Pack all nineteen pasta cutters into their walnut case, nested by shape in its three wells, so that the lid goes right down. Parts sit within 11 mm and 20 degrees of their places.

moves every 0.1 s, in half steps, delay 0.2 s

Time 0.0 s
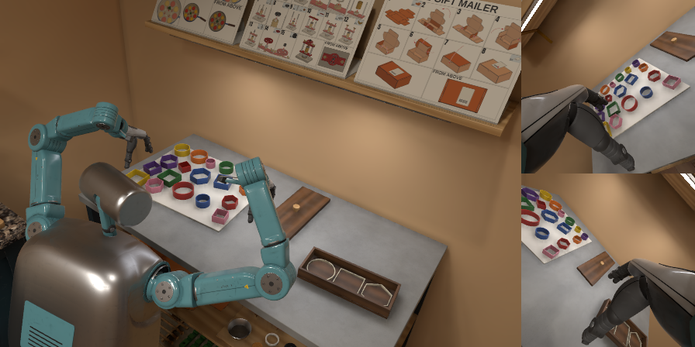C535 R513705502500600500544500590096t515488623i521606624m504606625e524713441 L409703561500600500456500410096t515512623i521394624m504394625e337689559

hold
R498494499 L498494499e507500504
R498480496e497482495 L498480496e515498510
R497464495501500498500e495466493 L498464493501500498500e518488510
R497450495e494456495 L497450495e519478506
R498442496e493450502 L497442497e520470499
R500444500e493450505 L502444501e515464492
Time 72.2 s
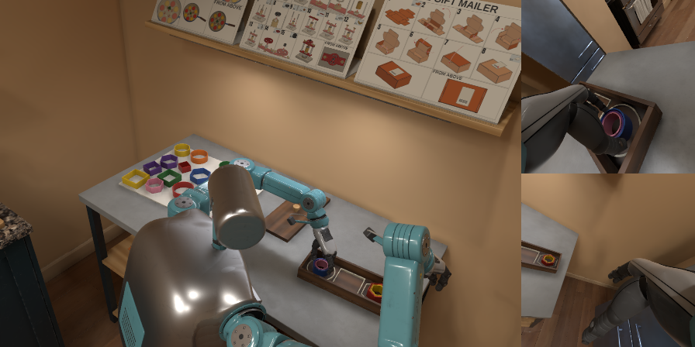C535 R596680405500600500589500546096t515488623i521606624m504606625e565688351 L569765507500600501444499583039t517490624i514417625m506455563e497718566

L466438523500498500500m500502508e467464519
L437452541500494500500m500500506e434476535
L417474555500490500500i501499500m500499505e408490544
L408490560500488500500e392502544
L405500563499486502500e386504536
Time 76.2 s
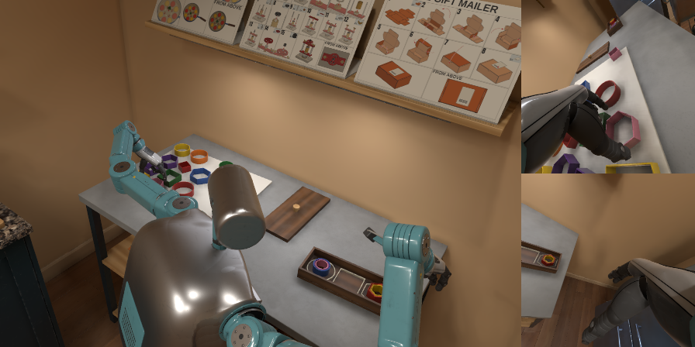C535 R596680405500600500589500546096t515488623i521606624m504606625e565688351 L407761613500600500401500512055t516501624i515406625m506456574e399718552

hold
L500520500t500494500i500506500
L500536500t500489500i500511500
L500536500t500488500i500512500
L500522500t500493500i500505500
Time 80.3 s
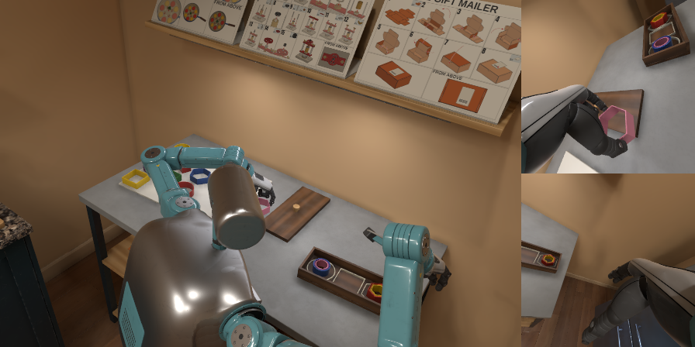C535 R596680405500600500589500546096t515488623i521606624m504606625e565688351 L521749560499600500402499479041t515492624i515416625m506455563e432715574

L595502431498490499500e641500512
L593500430498490499500
L590500427501490498500
L590500425501490498500
L590500425500490500500
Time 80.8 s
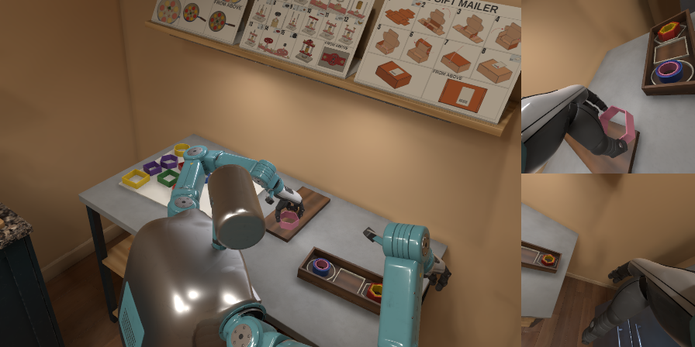C535 R596680405500600500589500546096t515488623i521606624m504606625e565688351 L546749542499600500405499470041t515492624i515416625m506455563e468716577

L589502423500490500500
L587500422501490498500e615492441
L586500421501490498500e605488435
L586500421500492497500e596490427
L586502421500492497500e587492419
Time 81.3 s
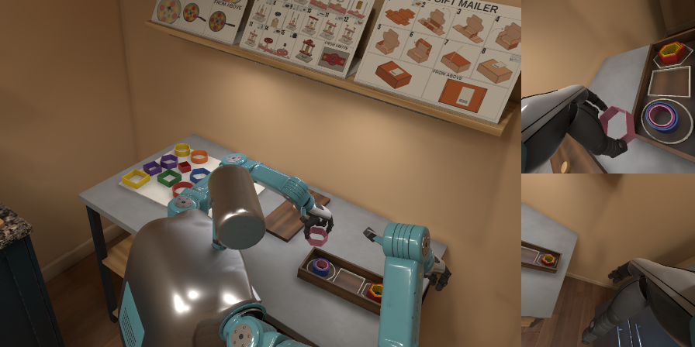C535 R596680405500600500589500546096t515488623i521606624m504606625e565688351 L569749522499600500408499461041t515492624i515416625m506455563e500714564

L584500419500490497500
L582500418500490500500
L582502418500492500500
L584500419500494497500e558488394
L581500420500494497500e548474388
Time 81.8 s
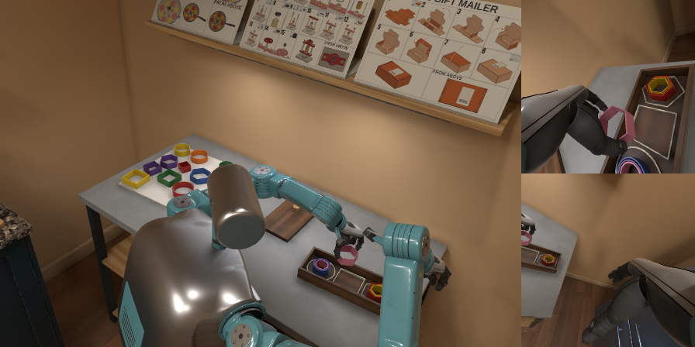C535 R596680405500600500589500546096t515488623i521606624m504606625e565688351 L591750501499600500412499453041t515492624i515416625m506455563e521713539

L573508429e535480393
L559522442e524498409
L537532464500500497500
L520532483
L508524497
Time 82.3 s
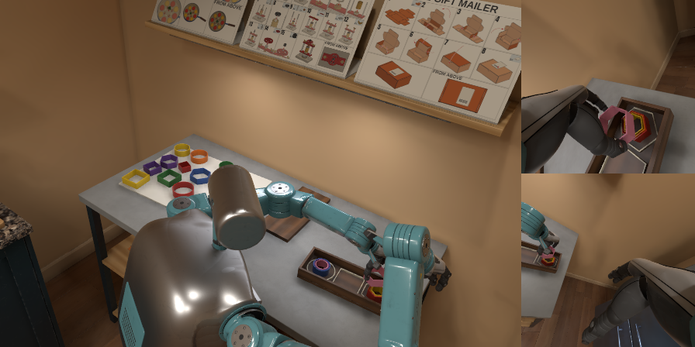C535 R596680405500600500589500546096t515488623i521606624m504606625e565688351 L610753483499600500414499450041t515492624i515416625m506455563e530710514

L503514500t502488500i500510500
L500508500
hold
hold
Lt500490499i501512499
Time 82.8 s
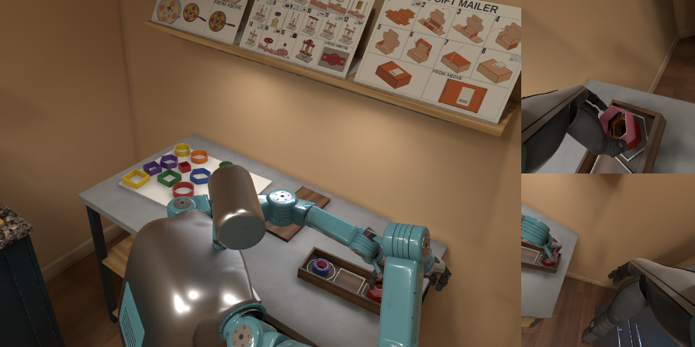C535 R596680405500600500589500546096t515488623i521606624m504606625e565688351 L611757482500600500413500450041t517491625i515415626m506455563e531713513

hold
hold
L499504502
L499508502500502500500
L499514502500504500500
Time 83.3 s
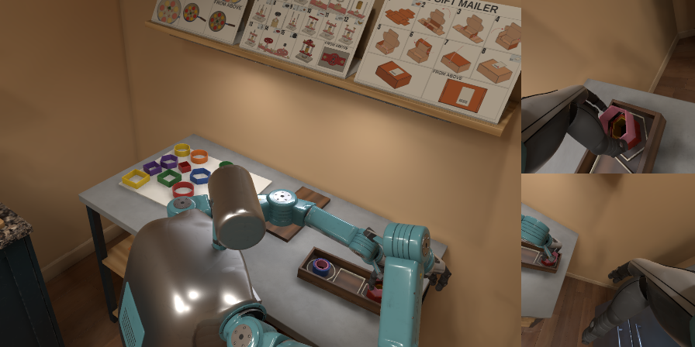C535 R596680405500600500589500546096t515488623i521606624m504606625e565688351 L611757482500600500413500450041t517492624i515417625m506455563e531713514

L500516500503506500500
L500520500
L498524499500502500500t499488500i501510500
L500528500
L502528501
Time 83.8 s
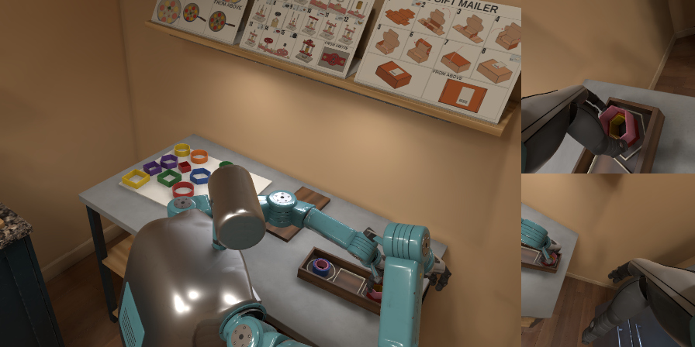C535 R596680405500600500589500546096t515488623i521606624m504606625e565688351 L611762482500600501412501453041t516492624i515417625m506455563e530715515

L500522500
L498514499
L500506500
hold
hold
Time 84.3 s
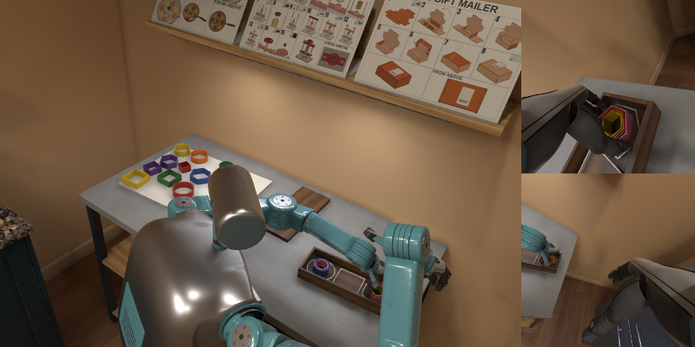C535 R596680405500600500589500546096t515488623i521606624m504606625e565688351 L611767482500600501412501453041t515491625i515416626m506455563e530718515

hold
Lt500495500i500506500
Lt501500500i500501500
Lt500501500i500499500
L500498500t500502500i500498500
L500490500t500502500i500498500
L500476500t500503500i500497500
L499454502t500508500i500492500m500501504
L493436508t499511500i500489500m500501506
L475438534500498500500t500509500e489462546
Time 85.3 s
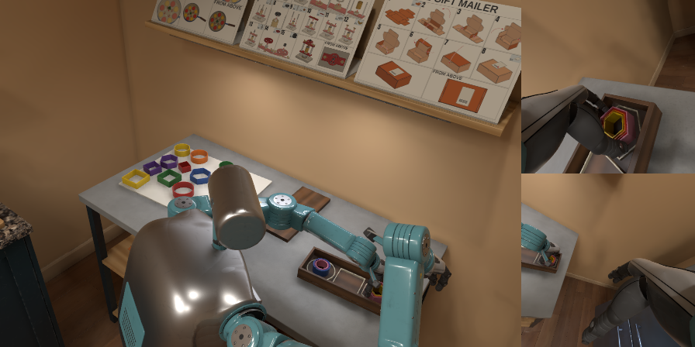C535 R596680405500600500589500546096t515488623i521606624m504606625e565688351 L611763482500600501412500453046t516494625i515412626m506455563e530716515

L456452565500494500500m500500506e476468582
L440474586500490500500m500500506e468484600
L435492592499488502500e461496602
L434500594500484503500
L433500595500480503500
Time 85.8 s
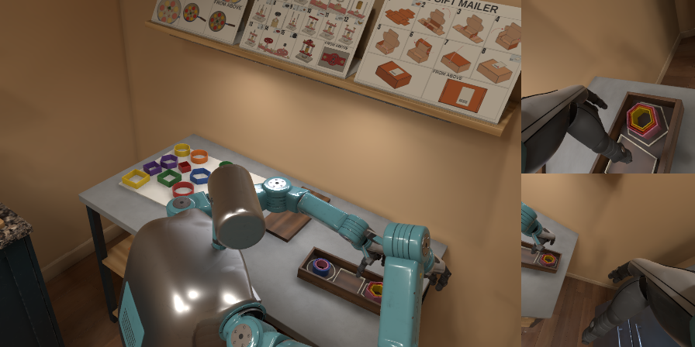C535 R596680405500600500589500546096t515488623i521606624m504606625e565688351 L601752496501600501414501449061t515505625i515402626m506456572e524710535

L430500595499478502500
L430502595499476502500e441502576
L430502595500476503500e439500569
L428502594502478501500e435500565
L428502591502478501500e430502561
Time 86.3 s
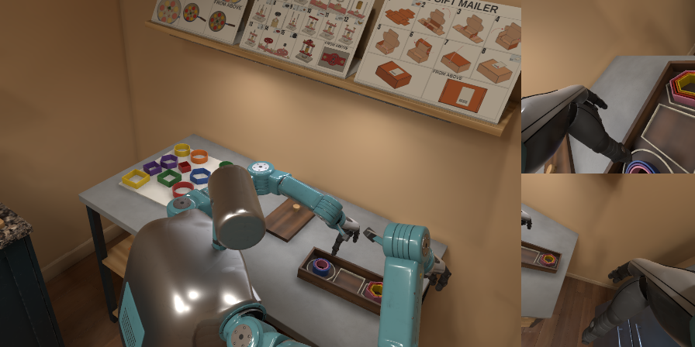C535 R596679405500600500589500546096t515488623i521606624m504606625e565688351 L583751520500600500425501434061t515505625i515402626m506456574e509711555

L428502591500478503500e427502556
L427500590499478502500e423504552
L427502590499478502500e419504546
L425502589502478501500e415504542
L424500587502478501500e417500534
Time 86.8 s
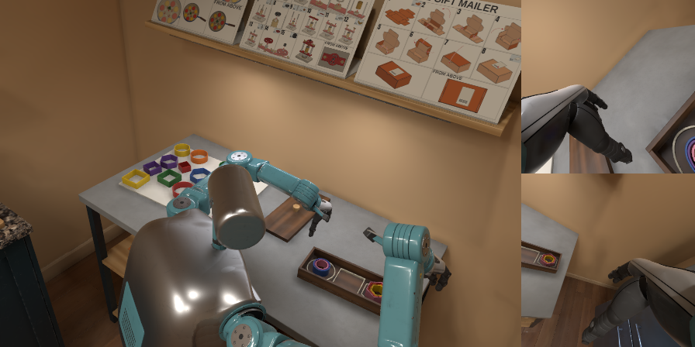C535 R596680405500600500589500546096t515488623i521606624m504606625e565688351 L564752543500600500439500421061t515505625i515402626m506456574e489711570

L423500584500478500500
L423500584499478502500
L421500585499478502500
L419500583502478501500
L419500580502478501500
